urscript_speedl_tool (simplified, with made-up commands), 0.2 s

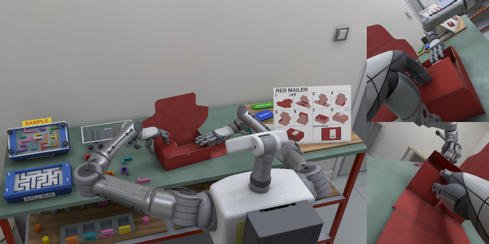R 170 1278 1580, -43 88 -21, -81 -47 -35, 39, tips 30 105 101, 29 155 105, 5 166 110, -20 158 104. L -100 1167 1466, 29 94 20, -76 35 -54, 68, tips 12 -8 134, 25 -91 135, 6 -94 135, -11 -94 131. Base. Camera 1274, 1 57 82, 100 -1 0

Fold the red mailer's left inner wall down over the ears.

right: speedl(in_tool([0.000, 0.000, 0.000, 0.00, 0.00, 0.00]), a=5)
right: rq_move(193)
right: set_thumb([0.000, 0.005, -0.005])
right: set_index([-0.004, 0.007, -0.002])
right: set_middle([0.000, 0.000, 0.000])
right: set_ring([-0.003, 0.008, -0.013])
left: speedl(in_tool([0.006, -0.016, 0.054, 0.05, 0.01, 0.00]), a=5)
left: rq_move(101)
left: set_thumb([-0.001, -0.027, 0.000])
left: set_index([-0.001, 0.019, 0.004])
left: set_middle([0.000, 0.005, 0.000])
left: set_ring([0.000, 0.023, 0.000])
set_base([0.000, 0.000, 0.00])
